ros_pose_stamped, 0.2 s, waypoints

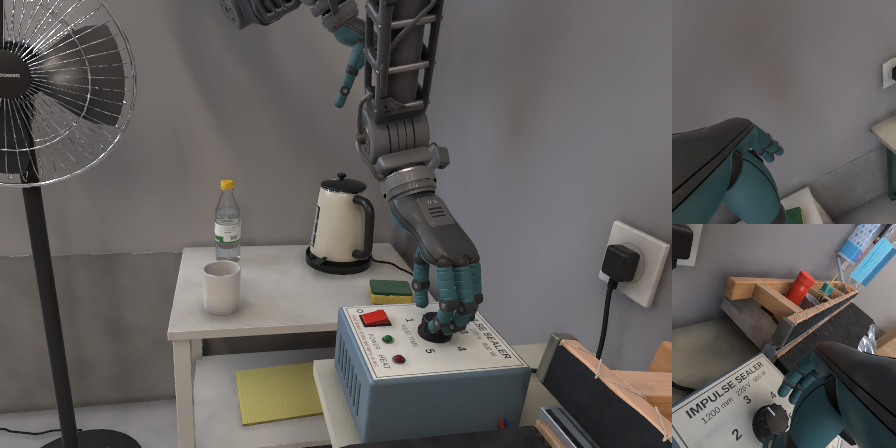R 382 -397 785, 1 -1 -100, 30 -95 1, 44, tips 15 17 124, 21 76 125, 4 77 125, -12 71 122. L 386 -37 984, -1 -11 -99, -100 -4 1, 96, tips 15 12 123, 21 -106 124, 4 -106 125, -13 -107 122. Base. Camera 134 -873 1075, 22 91 -34, 98 -21 6
right_pose: {position: {x: 0.3822, y: -0.3972, z: 0.7854}, orientation: {x: 0.988, y: 0.152, z: 0.003, w: 0.005}}
right_gripper: {position: 0.0442}
right_thumb: {thumb_x: 0.0153, thumb_y: 0.0173, thumb_z: 0.1244}
right_index: {index_x: 0.0212, index_y: 0.0761, index_z: 0.1251}
right_middle: {middle_x: 0.0038, middle_y: 0.0768, middle_z: 0.1255}
right_ring: {ring_x: -0.0124, ring_y: 0.0713, ring_z: 0.1218}
left_pose: {position: {x: 0.3862, y: -0.0375, z: 0.9838}, orientation: {x: 0.721, y: -0.691, z: 0.037, w: 0.044}}
left_gripper: {position: 0.0960}
left_thumb: {thumb_x: 0.0150, thumb_y: 0.0120, thumb_z: 0.1231}
left_index: {index_x: 0.0211, index_y: -0.1056, index_z: 0.1242}
left_middle: {middle_x: 0.0040, middle_y: -0.1062, middle_z: 0.1253}
left_ring: {ring_x: -0.0126, ring_y: -0.1069, ring_z: 0.1215}
base: {forward: 0.0000, left: 0.0000, turn_left: 0.000}

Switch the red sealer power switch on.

right_pose: {position: {x: 0.3724, y: -0.3951, z: 0.8054}, orientation: {x: 0.987, y: 0.144, z: 0.013, w: 0.069}}
right_gripper: {position: 0.0447}
right_thumb: {thumb_x: 0.0154, thumb_y: 0.0167, thumb_z: 0.1243}
right_index: {index_x: 0.0212, index_y: 0.0766, index_z: 0.1256}
right_middle: {middle_x: 0.0038, middle_y: 0.0773, middle_z: 0.1252}
right_ring: {ring_x: -0.0123, ring_y: 0.0770, ring_z: 0.1218}
left_pose: {position: {x: 0.3865, y: -0.0371, z: 0.9847}, orientation: {x: 0.721, y: -0.691, z: 0.037, w: 0.043}}
base: {forward: -0.0002, left: 0.0000, turn_left: 0.000}
